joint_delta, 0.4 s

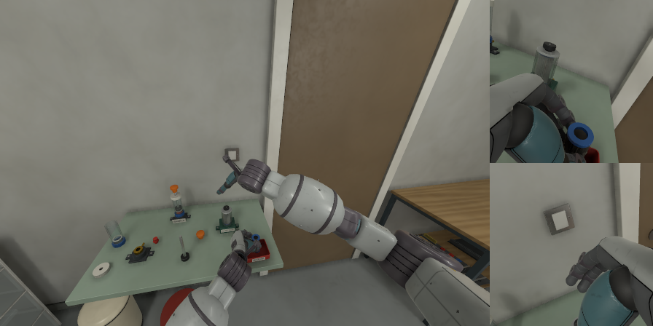R joints 75 26 -63 108 29 -73 108, 753 112 320, 25 66 -71, 93 -36 0, 70, tips 21 13 154, 33 103 155, 9 104 155. L joints 22 13 -33 112 -15 -62 98, 680 -16 66, 51 -58 -64, -76 -65 -2, 28, tips 22 -32 153, 30 -82 154, 6 -78 155. Torso joints 545. Camera 151 4 708, 91 4 -42, 4 -100 0

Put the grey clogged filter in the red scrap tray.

R501500500501500499500501t500500500i500500500m500500500 L500500500499499500500501t500501500i500499500m500499500
